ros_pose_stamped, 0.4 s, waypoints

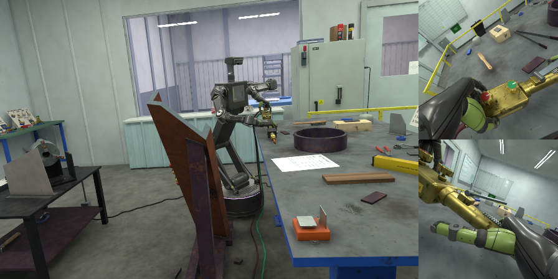R 614 -236 927, 8 56 -83, 60 63 48, 38, tips 115 6 67, 23 59 124, 4 60 118, -13 59 117, -26 64 112. L 455 -93 1033, 8 -9 -99, -75 -66 0, 38, tips 15 -12 125, 15 -87 126, 6 -45 63, -10 -43 56, -22 -42 51. Base. Camera 1840 -2007 1382, -72 66 -22, 69 72 -9
right_pose: {position: {x: 0.6135, y: -0.2364, z: 0.9270}, orientation: {x: -0.316, y: -0.902, z: -0.288, w: 0.059}}
right_gripper: {position: 0.0385}
right_thumb: {thumb_x: 0.1147, thumb_y: 0.0061, thumb_z: 0.0673}
right_index: {index_x: 0.0229, index_y: 0.0595, index_z: 0.1243}
right_middle: {middle_x: 0.0044, middle_y: 0.0597, middle_z: 0.1176}
right_ring: {ring_x: -0.0127, ring_y: 0.0589, ring_z: 0.1174}
right_little: {little_x: -0.0261, little_y: 0.0641, little_z: 0.1123}
left_pose: {position: {x: 0.4554, y: -0.0934, z: 1.0331}, orientation: {x: 0.910, y: -0.410, z: 0.054, w: 0.024}}
left_gripper: {position: 0.0383}
left_thumb: {thumb_x: 0.0153, thumb_y: -0.0125, thumb_z: 0.1247}
left_index: {index_x: 0.0154, index_y: -0.0868, index_z: 0.1258}
left_middle: {middle_x: 0.0064, middle_y: -0.0448, middle_z: 0.0627}
left_ring: {ring_x: -0.0098, ring_y: -0.0430, ring_z: 0.0560}
left_little: {little_x: -0.0218, little_y: -0.0422, little_z: 0.0508}
base: {forward: 0.0000, left: 0.0000, turn_left: 0.000}

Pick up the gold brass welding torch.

right_pose: {position: {x: 0.6122, y: -0.2357, z: 0.9251}, orientation: {x: -0.316, y: -0.901, z: -0.290, w: 0.063}}
right_gripper: {position: 0.0111}
right_thumb: {thumb_x: 0.1047, thumb_y: 0.0181, thumb_z: 0.0843}
right_index: {index_x: 0.0196, index_y: 0.0386, index_z: 0.1145}
right_middle: {middle_x: 0.0048, middle_y: 0.0423, middle_z: 0.1048}
right_ring: {ring_x: -0.0103, ring_y: 0.0404, ring_z: 0.1055}
right_little: {little_x: -0.0197, little_y: 0.0466, little_z: 0.1087}
left_pose: {position: {x: 0.4552, y: -0.0933, z: 1.0379}, orientation: {x: 0.910, y: -0.410, z: 0.055, w: 0.025}}
left_gripper: {position: 0.0233}
left_thumb: {thumb_x: 0.0192, thumb_y: -0.0495, thumb_z: 0.1156}
left_index: {index_x: 0.0184, index_y: -0.0514, index_z: 0.1189}
left_middle: {middle_x: 0.0064, middle_y: -0.0448, middle_z: 0.0626}
left_ring: {ring_x: -0.0100, ring_y: -0.0425, ring_z: 0.0558}
left_little: {little_x: -0.0215, little_y: -0.0422, little_z: 0.0507}
base: {forward: -0.0001, left: 0.0000, turn_left: 0.000}
